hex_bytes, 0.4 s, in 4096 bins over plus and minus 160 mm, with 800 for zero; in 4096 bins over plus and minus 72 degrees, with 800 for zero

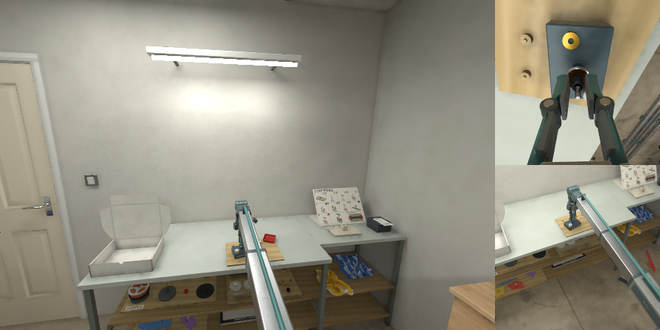R -37 673 1054, 0 100 0, 42 0 -91, 18. Base. Camera 765, 0 18 98, 100 0 0

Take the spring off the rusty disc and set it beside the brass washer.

8008007B6800800800EA5800800800
